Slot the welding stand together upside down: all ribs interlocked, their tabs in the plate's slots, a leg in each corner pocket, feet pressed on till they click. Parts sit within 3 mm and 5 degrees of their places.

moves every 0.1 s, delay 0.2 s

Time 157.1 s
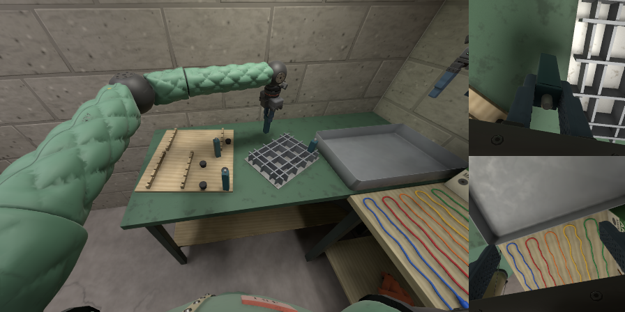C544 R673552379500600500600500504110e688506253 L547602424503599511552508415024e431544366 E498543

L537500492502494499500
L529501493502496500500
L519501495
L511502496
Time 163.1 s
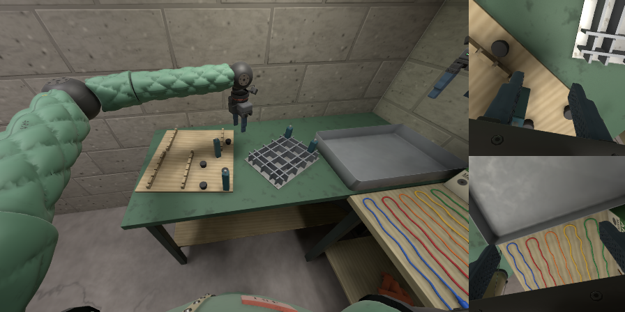C544 R674552379500600500600500504110e689506253 L503599402500600500553500415050e385545355 E498543

L464503489500501500500
L473503491e482501489
L483503494e490502494
L490502496e497501498
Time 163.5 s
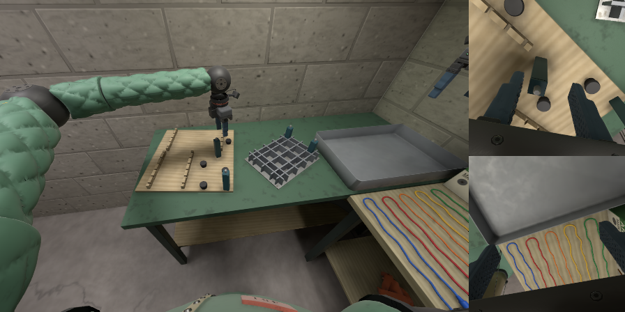C544 R674552379500600500600500504110e689506253 L486600396500600500551500414050e369547346 E498543

Le501504501
hold
hold
hold
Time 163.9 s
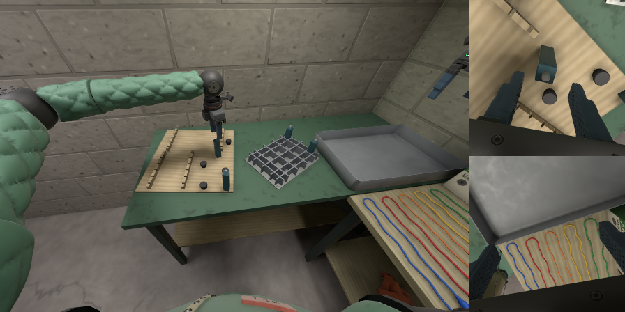C544 R674554380500600500600500504110e689506253 L481603394500600500551500414050e365548343 E498543

hold
L499506499
L499515499500501500500
L499523499
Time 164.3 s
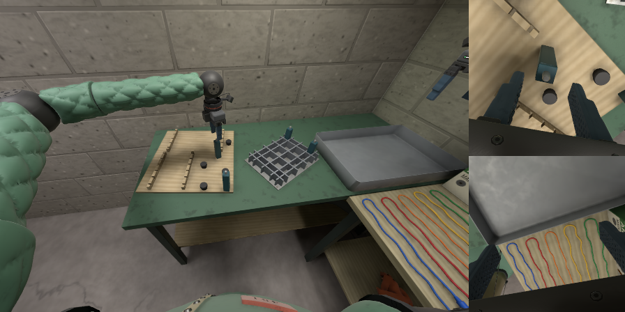C544 R674554380500600500600500504110e689507253 L481603395500600500551500414050e365548343 E498543

L499526499500501500500
L498523498500501500500
L498517498500501500500
L499508499
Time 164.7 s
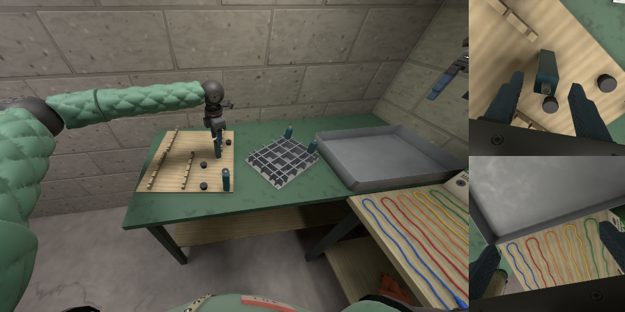C544 R674554380500600500600500504110e689507253 L481612395500600500550500413050e365553343 E498543

hold
hold
hold
L499498499500500500460
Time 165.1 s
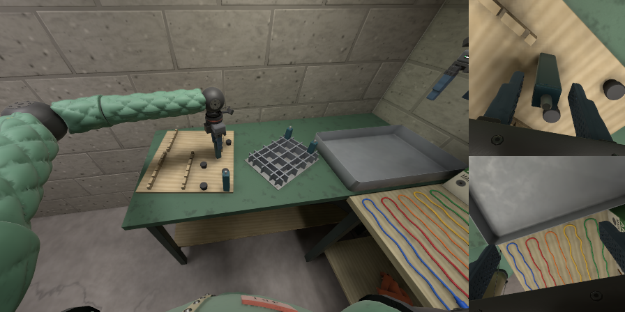C544 R674554380500600500600500504110e689507253 L481617394500600500549500413050e365556343 E498543

L499498499500500500460
L499498499500500500460
L499499499500500500460
L499499499500500500475
hold
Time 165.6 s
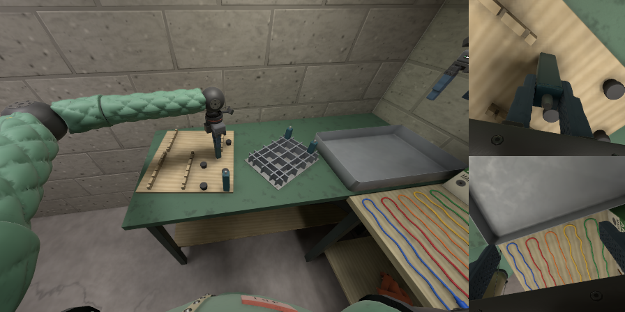C544 R674554380500600500600500504110e689507253 L481617394500600500549500413024e365556343 E498543

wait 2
L499490499e504494503
L500482498
L503476497501500500500
L507477495
L510478493501499499500
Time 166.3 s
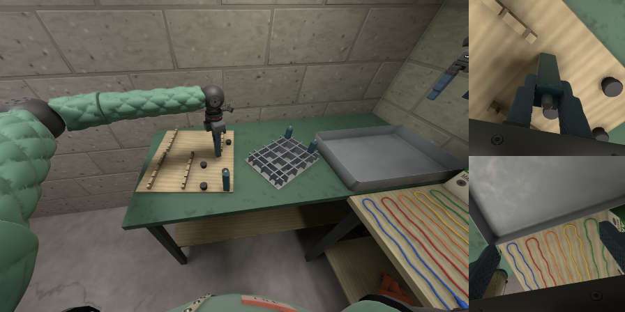C544 R674554379500600500600500504110e689507253 L481613394500600500549500413024e365553343 E498543

L513481492
L517484489501499500500
L521486487502499500500
L525488485502498499500
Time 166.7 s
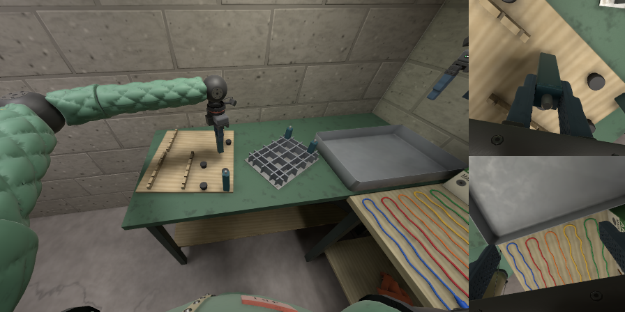C544 R674554379500600500600500504110e689507253 L485605392500600501550500413024e367550345 E498543

L528490484502498499500e523496513
L531492482502498499500e526494514
L533494481502498499500
L537497478503497499500
